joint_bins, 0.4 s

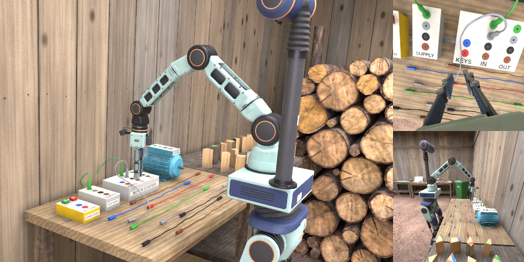R joints -6 45 -3 90 3 44 -23, 581 31 131, 1 0 -100, 41 -91 1, 31. Torso joints 427. Base. Camera -438 1335 646, 49 -85 -19, -86 -51 6

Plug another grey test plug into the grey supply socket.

110 141 109 107 143 163 178 57 128 128 128 128
